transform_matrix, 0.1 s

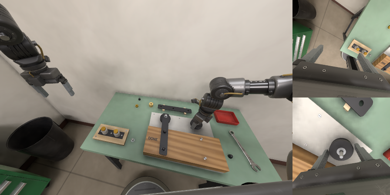R 438 -354 897, 0 0 -100, 56 -83 0, 82. L 505 383 1145, 0 0 -100, 0 -100 0, 110. Base. Camera 132 -6 1455, 71 -5 -70, -7 -100 0
right matrix: 0.826 0.564 0.000 0.438 0.564 -0.826 -0.003 -0.354 -0.002 0.002 -1.000 0.897; gripper: 0.082
left matrix: 1.000 0.000 0.001 0.505 0.000 -1.000 -0.001 0.383 0.001 0.001 -1.000 1.145; gripper: 0.110
base: 0.000 0.000 0.000

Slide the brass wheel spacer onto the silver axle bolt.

right matrix: 0.826 0.564 0.004 0.440 0.564 -0.826 0.001 -0.350 0.004 0.001 -1.000 0.923; gripper: 0.042
left matrix: 1.000 0.000 0.001 0.504 0.000 -1.000 -0.001 0.383 0.001 0.001 -1.000 1.145
